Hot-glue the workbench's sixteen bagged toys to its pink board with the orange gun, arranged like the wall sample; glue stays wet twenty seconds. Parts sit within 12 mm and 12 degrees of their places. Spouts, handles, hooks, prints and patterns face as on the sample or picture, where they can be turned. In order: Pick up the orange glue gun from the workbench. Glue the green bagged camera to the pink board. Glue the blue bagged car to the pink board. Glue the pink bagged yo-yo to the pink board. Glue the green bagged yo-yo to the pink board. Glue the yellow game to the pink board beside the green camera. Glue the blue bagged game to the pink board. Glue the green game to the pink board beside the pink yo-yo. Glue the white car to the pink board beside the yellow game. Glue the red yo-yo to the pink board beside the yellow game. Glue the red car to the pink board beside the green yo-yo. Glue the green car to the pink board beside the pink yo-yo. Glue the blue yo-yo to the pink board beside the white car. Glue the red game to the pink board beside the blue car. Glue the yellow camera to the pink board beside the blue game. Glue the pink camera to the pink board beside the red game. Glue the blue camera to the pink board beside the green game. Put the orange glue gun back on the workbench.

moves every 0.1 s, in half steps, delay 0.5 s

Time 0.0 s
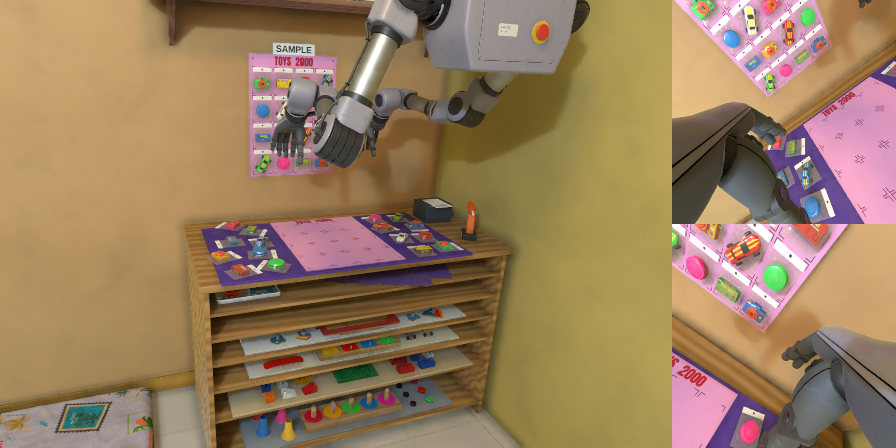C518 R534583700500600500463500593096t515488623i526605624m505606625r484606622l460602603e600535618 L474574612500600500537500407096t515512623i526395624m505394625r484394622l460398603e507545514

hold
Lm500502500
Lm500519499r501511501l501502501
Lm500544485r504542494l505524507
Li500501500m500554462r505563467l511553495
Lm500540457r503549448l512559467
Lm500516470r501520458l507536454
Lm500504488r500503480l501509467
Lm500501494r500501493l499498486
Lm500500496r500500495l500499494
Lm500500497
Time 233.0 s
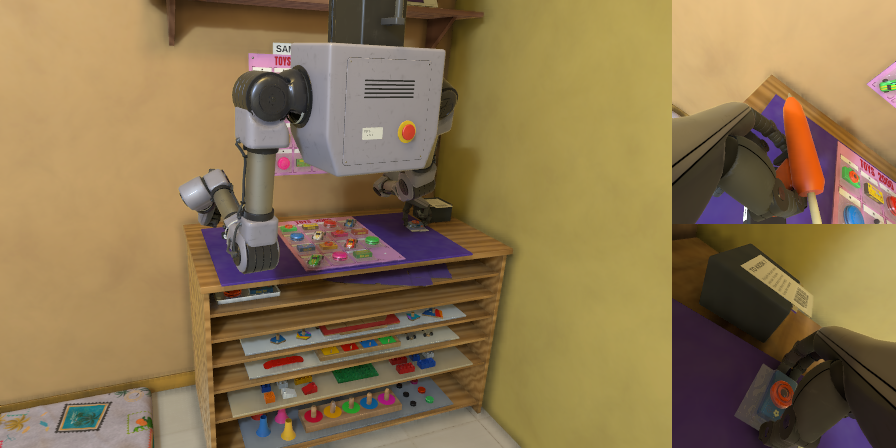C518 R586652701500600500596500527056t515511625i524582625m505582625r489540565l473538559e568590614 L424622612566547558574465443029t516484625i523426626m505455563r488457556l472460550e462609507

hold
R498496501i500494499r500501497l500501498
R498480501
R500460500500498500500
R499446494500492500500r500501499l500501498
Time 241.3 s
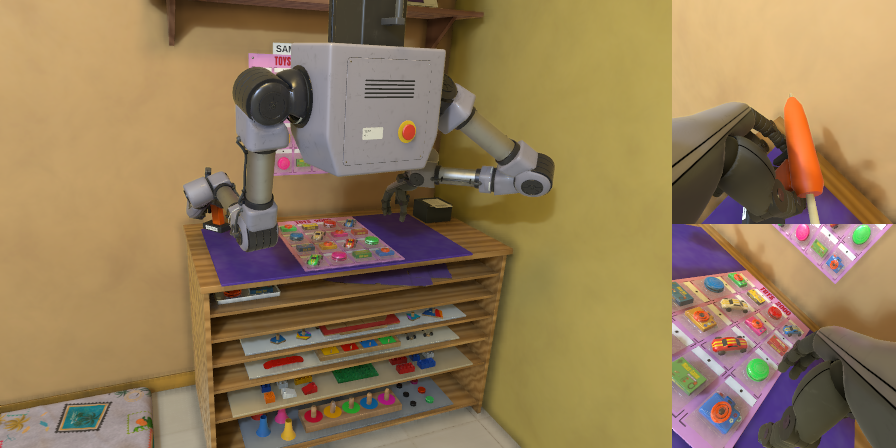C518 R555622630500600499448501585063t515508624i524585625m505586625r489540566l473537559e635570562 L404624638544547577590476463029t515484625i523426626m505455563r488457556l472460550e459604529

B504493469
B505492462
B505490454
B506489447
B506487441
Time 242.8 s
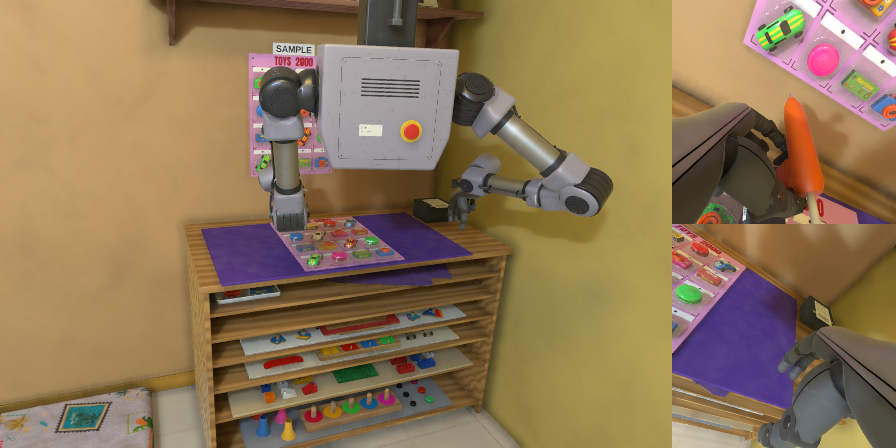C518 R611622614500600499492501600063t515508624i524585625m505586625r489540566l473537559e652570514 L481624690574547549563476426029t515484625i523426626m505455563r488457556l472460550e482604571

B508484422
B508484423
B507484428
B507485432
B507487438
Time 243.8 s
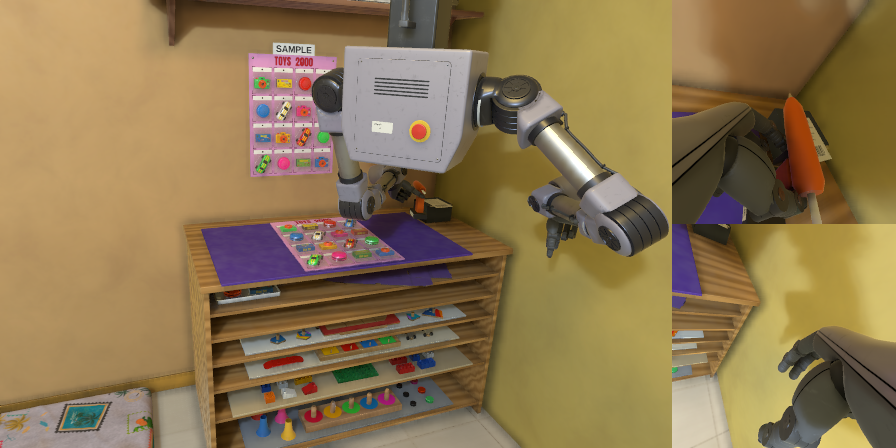C518 R662622562499600500549501587063t515508624i524585625m505586625r489540566l473537559e640570457 L595624697589547499512476404029t516484625i523426626m505455563r488457556l472460550e529604598

B502496480
B502498488
hold
hold
hold
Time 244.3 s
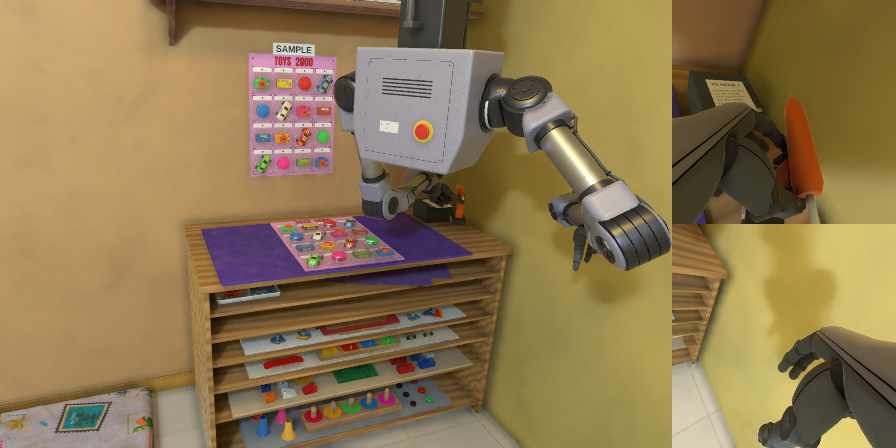C518 R669622543499600500563501578063t515508624i524585625m505586625r489540566l473537559e632570444 L626624687587547485496476403028t514484625i523426626m505455563r488457556l472460550e543604600

Lt504486498
hold
hold
L506506499498500501500
L512516497498498501500
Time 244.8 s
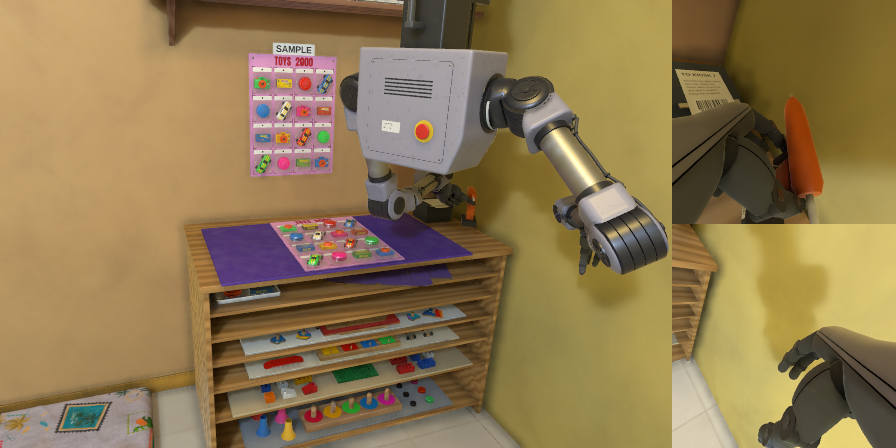C518 R670622539499600500565501576063t515508624i524585625m505586625r489540566l473537559e630570442 L631624685587547482493476403028t514484625i523426626m505455563r488457556l472460550e545604600

L511530498
L504542500
L498550501
L498546501
L498534501
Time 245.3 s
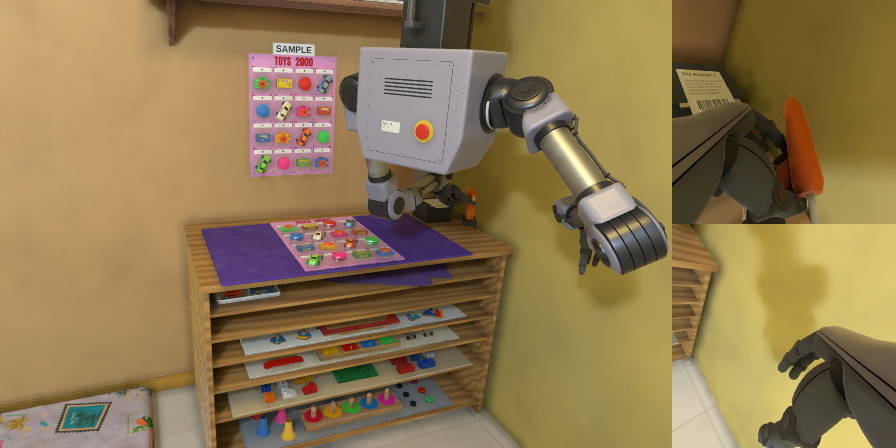C518 R670622539499600500565501576063t515508624i524585625m505586625r489540566l473537559e630570442 L632625685586547482493476403029t515484625i523426626m505455563r488457556l472460550e546604600

L500520500
L500510500
L500506500t501489499i499511498
L500504500498500501500t500496500i500503500
Lt499499500i500499500
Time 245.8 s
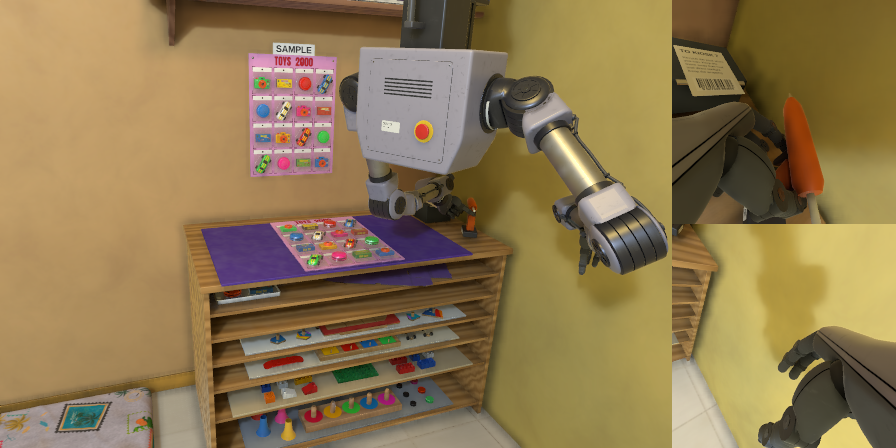C518 R670622539499600500565501576063t515508624i524585625m505586625r489540566l473537559e630570442 L633637685587547482493476403029t515484625i523426626m505455563r488457556l472460550e545604600

L499506498t499499500i500498500
Lt500499500
Lt500500499i500499500
Lt500502500i500497500
L500500500t500506500i501492500m500501503r500501503l500501503
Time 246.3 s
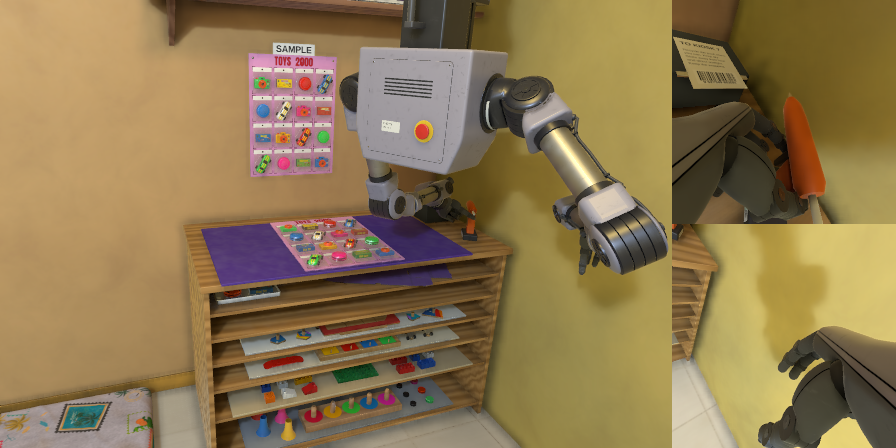C518 R670622539499600500565501576063t515508624i524585625m505586625r489540566l473537559e630570442 L633638685587546483494476403031t516487625i523426626m505455563r488457556l472460550e546604601

Lm500500506r500501505l500501504
Lt499502499i500496499m500500506r500501505l500501504
Lt499499499m500500506r500501505l500501505
Lm500501505r500501505l500501504
Lt500499500m500501504r500501504l500501504
hold
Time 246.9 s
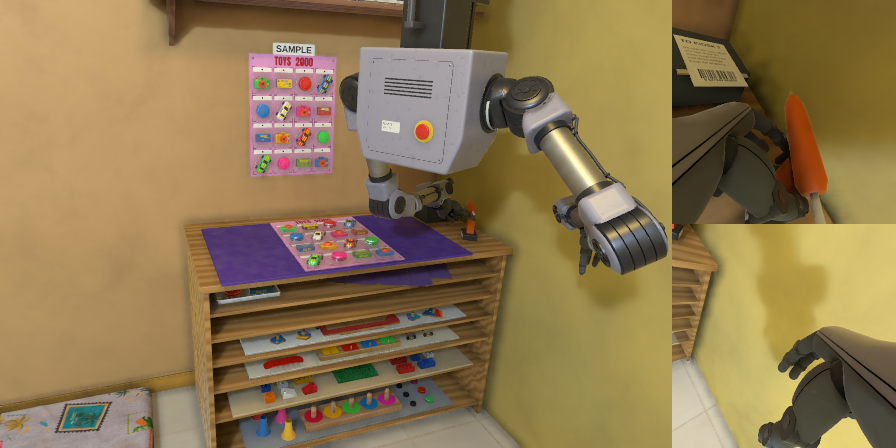C518 R670622539499600500565501576063t515508624i524585625m505586625r489540566l473537559e630570442 L633639685587547482494475403038t516490625i524419626m505456565r488458558l472461552e546604601

Li500501500
Lt500502500i500498500
Lt500505500i500495500
L497502499t500509500i501491500
L489502502t500510500i501490500
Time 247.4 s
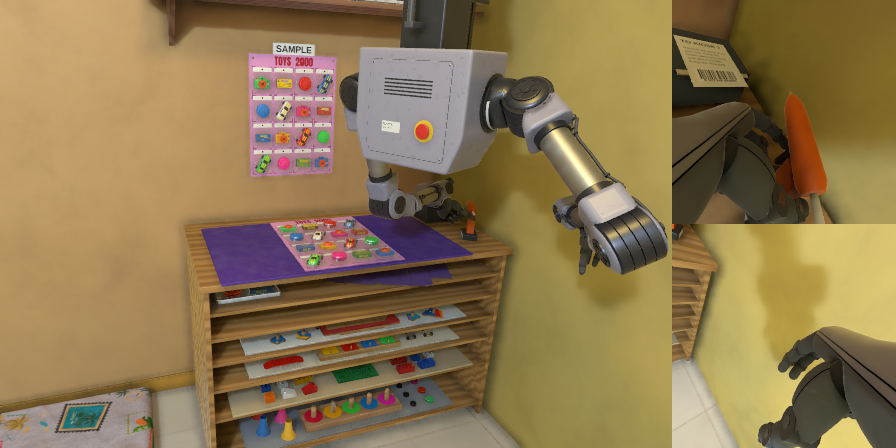C518 R670622539499600500565501576063t515508624i524585625m505586625r489540566l473537559e630570442 L633639685587547482494475403039t515490624i524417625m505457574r489460565l473462559e546604601

L479500503
L459498509
L437496512
L421490517
L417482517
L426472517
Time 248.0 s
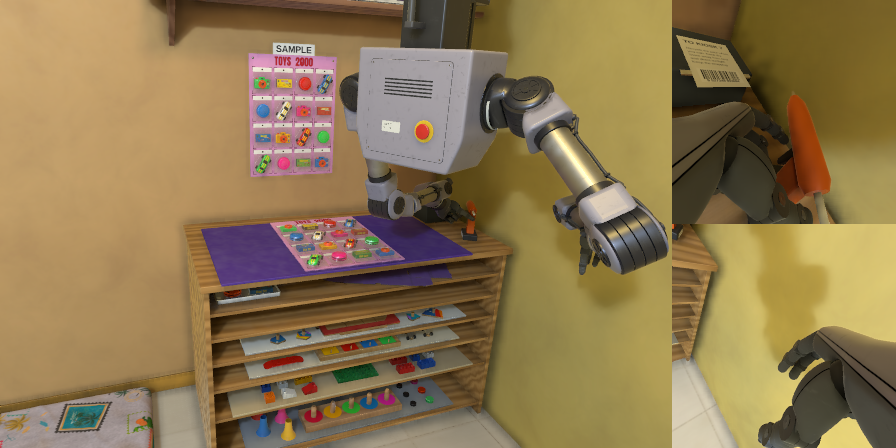C518 R670622539499600500565501576063t515508624i524585625m505586625r489540566l473537559e630570442 L631639685587547482494475403055t515501624i525406625m505457574r489460566l473462559e544604601

L440468513
L459472509
L473480505
L488488503
hold
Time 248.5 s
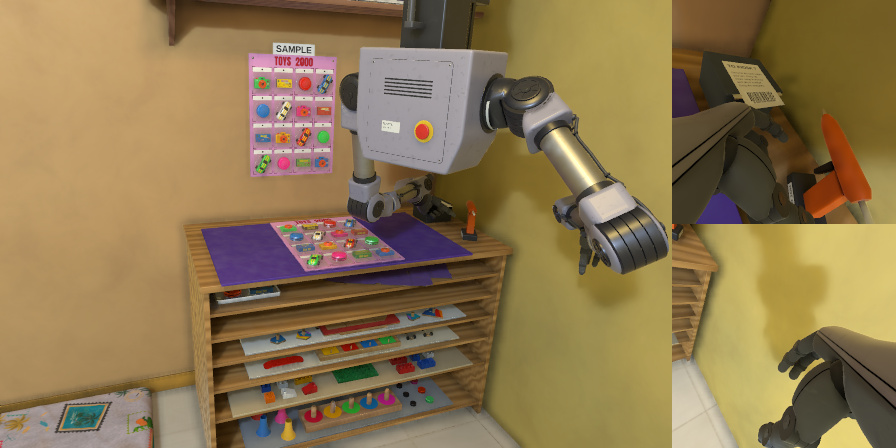C518 R670622539499600500565501576063t515508624i524585625m505586625r489540566l473537559e630570442 L611635689587547483494475403056t515502624i525405625m505457574r489460566l473462559e526606603

hold
hold
hold
hold
hold
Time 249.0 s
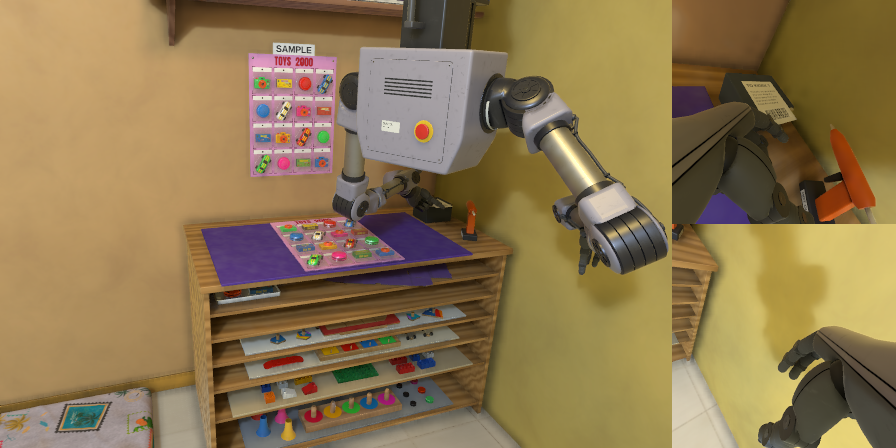C518 R670622539499600500565501576063t515508624i524585625m505586625r489540566l473537559e630570442 L605630691587547482494475403056t515502624i525405625m505457574r489460566l473462559e518606605

hold
hold
hold
hold
hold
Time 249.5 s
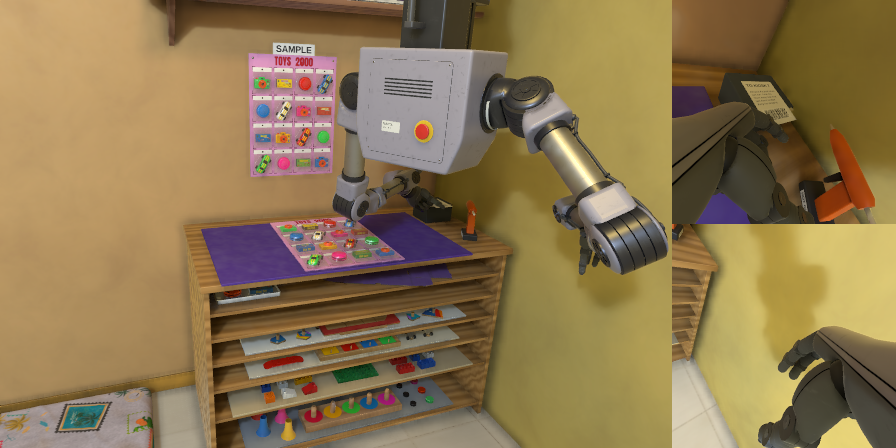C518 R670622539499600500565501576063t515508624i524585625m505586625r489540566l473537559e630570442 L605631691587547482494475403056t515502624i525405625m505457574r489460566l473462559e518606605

hold
hold
hold
hold
hold
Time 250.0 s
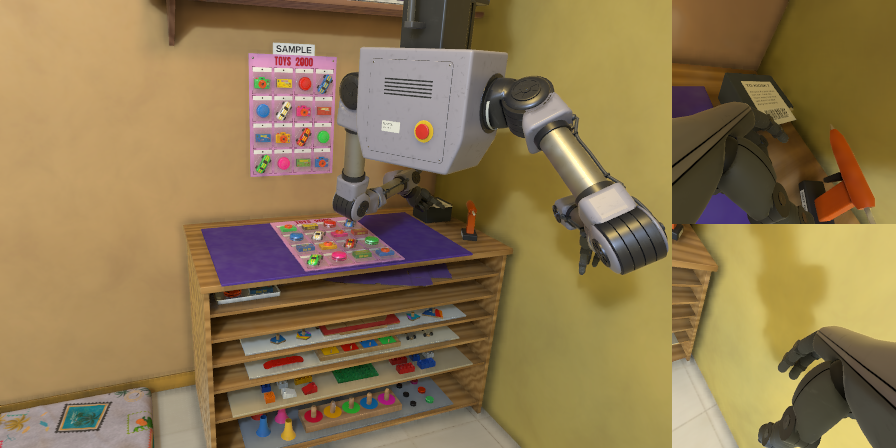C518 R670622539499600500565501576063t515508624i524585625m505586625r489540566l473537559e630570442 L605631691587547482494475403056t515502624i525405625m505457574r489460566l473462559e519606605

hold
hold
hold
hold
hold
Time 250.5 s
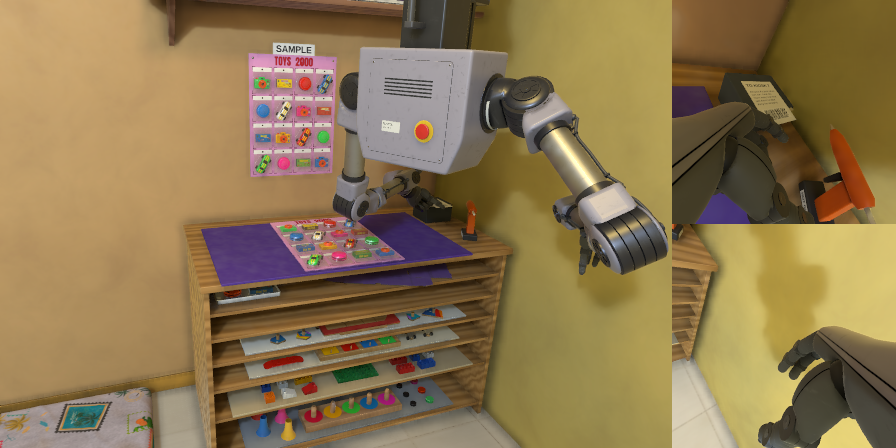C518 R670622539499600500565501576063t515508624i524585625m505586625r489540566l473537559e630570442 L605631691587547482494475403056t515502624i525405625m505457574r489460566l473462559e519606605

done
